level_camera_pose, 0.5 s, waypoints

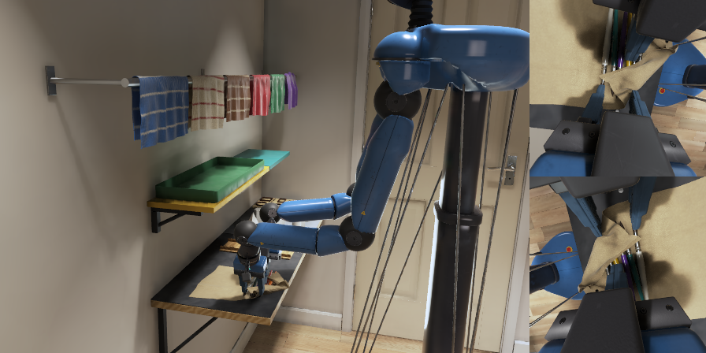R 7 681 1457, -9 94 -33, -96 0 27, 0. L -26 673 1381, 9 94 33, 96 0 -27, 46. Base. Camera 1468, 0 22 98, 100 -2 0
R502670614491594467404500527000 L494668595509594533596500473046 B500500500

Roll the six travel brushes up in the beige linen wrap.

hold
